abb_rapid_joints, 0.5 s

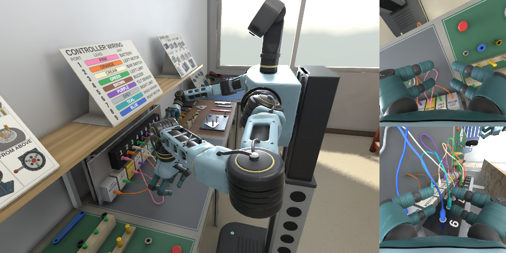R joints 53 49 -62 63 136 -75 -96, 539 -199 153, 2 91 -42, 1 42 91, 26, tips 19 -21 109, 19 21 109, -19 21 109, -19 -21 109. L joints 109 94 -116 135 84 -86 -71, 329 329 172, 0 0 -100, 38 92 0, 26, tips 19 21 109, 19 -21 109, -19 -21 109, -19 21 109. Torso joints 736. Base. Camera 104 810 660, 27 -86 -44, -96 -28 -4
T_ROB_R: MoveAbsJ [53.1,48.8,-61.6,63.1,136.2,-75.1,-95.8], vmax, fine, tool0;
T_ROB_R: g_MoveTo 25.5;
T_ROB_R: Set_thumb [18.6,-20.8,108.9];
T_ROB_R: Set_index [18.6,21.0,108.9];
T_ROB_R: Set_middle [-18.6,21.1,109.0];
T_ROB_R: Set_ring [-18.6,-21.0,109.3];
T_ROB_L: MoveAbsJ [109.1,93.8,-115.6,135.3,84.4,-85.9,-70.7], vmax, fine, tool0;
T_ROB_L: g_MoveTo 26.3;
T_ROB_L: Set_thumb [18.6,21.2,108.7];
T_ROB_L: Set_index [18.6,-21.3,109.2];
T_ROB_L: Set_middle [-18.6,-20.9,109.0];
T_ROB_L: Set_ring [-18.6,21.2,108.9];
Set_torso [736.4];
Set_base [0.0,0.0,0.0];

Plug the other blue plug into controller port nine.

T_ROB_R: MoveAbsJ [48.7,78.6,-63.2,106.5,122.2,-63.6,-85.8], vmax, fine, tool0;
T_ROB_R: g_MoveTo 26.7;
T_ROB_R: Set_thumb [18.6,-21.4,109.3];
T_ROB_R: Set_index [18.6,21.1,108.7];
T_ROB_R: Set_middle [-18.6,22.0,108.7];
T_ROB_R: Set_ring [-18.6,-21.9,108.9];
T_ROB_L: MoveAbsJ [109.1,93.7,-115.5,135.2,84.5,-86.0,-70.7], vmax, fine, tool0;
T_ROB_L: g_MoveTo 26.5;
T_ROB_L: Set_thumb [18.6,21.3,108.5];
T_ROB_L: Set_index [18.6,-21.2,108.6];
T_ROB_L: Set_middle [-18.6,-20.5,109.1];
T_ROB_L: Set_ring [-18.6,20.8,109.0];
Set_torso [735.5];
Set_base [0.2,0.0,0.0];
